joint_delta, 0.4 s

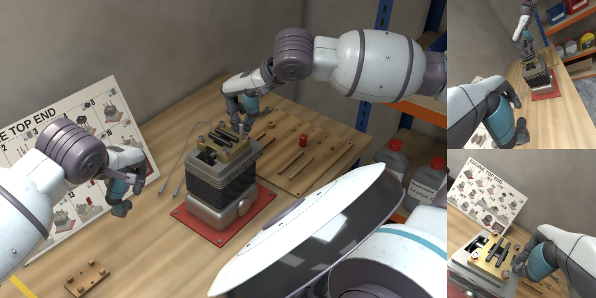R joints 11 102 41 124 85 -68 40, 638 -381 1042, 0 1 -100, 100 8 0, 0, tips 12 47 153, 27 66 156, 9 55 88. L joints 133 39 -76 119 90 -69 23, 618 -43 1046, 1 0 -100, -49 87 0, 12, tips 24 -35 134, 26 -81 136, 9 -54 93. Torso joints 290. Base. Camera -30 322 1786, 55 -53 -65, -70 -71 -1

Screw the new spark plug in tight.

R502498500502499496500503t511493501i496509500m500500500 L500500500501500500501500t500501500m500500500 B500500500
